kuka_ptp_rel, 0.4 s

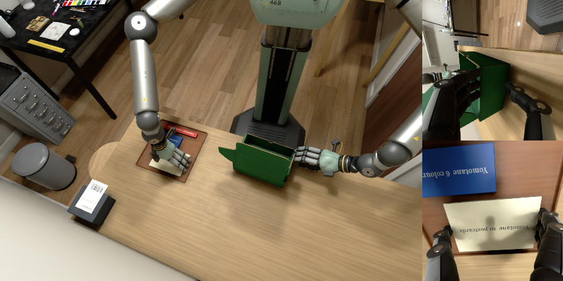R joints 81 39 -115 65 -59 6 34, 585 -367 834, -1 -1 -100, 9 100 -1, 126, tips 0 -81 141, 23 84 141, 0 84 141, -23 84 141. L joints 60 52 -94 83 -38 38 24, 479 148 882, -11 -83 -55, 9 55 -83, 43, tips 0 31 145, 23 -29 147, 0 -29 147, -23 -29 146. Torso joints 834. Base. Camera 915 12 1774, -43 -22 -88, -29 95 -9

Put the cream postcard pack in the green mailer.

R: PTP_REL {A1 0.69, A2 0.41, A3 0.23, A4 0.79, A5 -0.70, A6 -0.11, A7 0.16}
R: SET_ring({ring_x 0.0, ring_y -1.3, ring_z 0.4})
L: PTP_REL {A1 -0.02, A2 0.06, A3 0.01, A4 0.09, A5 0.02, A6 -0.04, A7 0.00}
L: GRIP(28.0)
